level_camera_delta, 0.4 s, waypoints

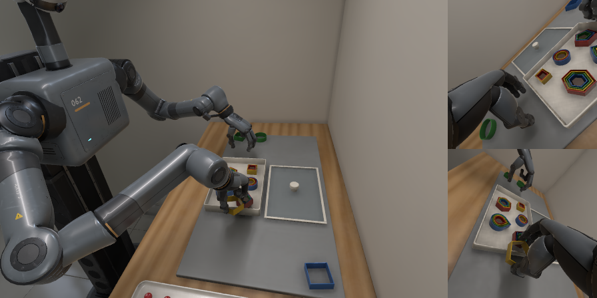R -20 529 556, -1 100 -1, 58 1 82, 51, tips 16 13 124, 27 81 125, 6 79 125, -13 42 57. L 24 528 868, 0 100 0, -93 0 38, 52, tips 17 -12 124, 27 -80 125, 6 -80 125, -13 -40 67. Base. Camera 606, -5 53 85, 100 9 0

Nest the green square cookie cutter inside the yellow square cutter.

R521500531500500500486t501511499i500495500m500493499r500499500 L501500596500508500501t500501500i500500500m500500500r500500500 B500500500
